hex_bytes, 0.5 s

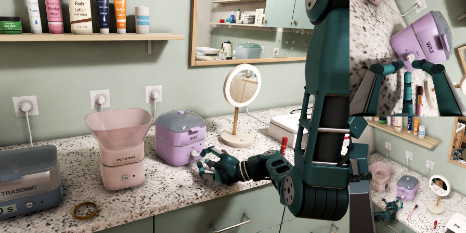R 113 457 790, -56 19 81, 66 -49 57, 22, tips 0 -19 153, 17 10 152, -17 10 152. Camera 1362, 1 35 94, 100 -2 0

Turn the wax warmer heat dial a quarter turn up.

80381595B8218177F5D95800800800800800800800800800
